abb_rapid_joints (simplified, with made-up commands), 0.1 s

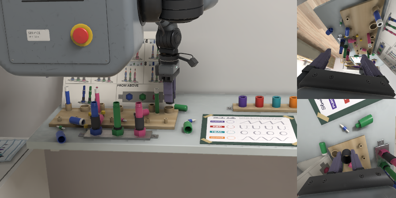R joints 94 25 -117 90 -64 3 72, 510 -155 88, 0 0 -100, -99 13 0, 28. L joints 102 52 -117 97 -57 41 24, 455 215 200, -26 -55 -79, 90 -43 0, 94. Torso joints 607. Base. Camera -1018 -364 621, 93 17 -33, 17 -98 -4
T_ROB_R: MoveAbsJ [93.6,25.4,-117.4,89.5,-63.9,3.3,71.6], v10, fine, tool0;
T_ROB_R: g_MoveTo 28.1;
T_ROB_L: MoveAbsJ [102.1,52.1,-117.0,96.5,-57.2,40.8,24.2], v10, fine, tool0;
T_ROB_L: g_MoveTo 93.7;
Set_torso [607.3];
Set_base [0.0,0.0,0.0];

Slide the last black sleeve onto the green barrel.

T_ROB_R: MoveAbsJ [96.3,23.6,-117.1,96.3,-65.0,3.2,68.6], v300, fine, tool0;
T_ROB_R: g_MoveTo 18.2;
T_ROB_L: MoveAbsJ [101.8,51.9,-117.1,96.4,-56.9,40.7,24.1], v20, fine, tool0;
Set_torso [610.1];
Set_base [-0.1,-0.2,0.0];
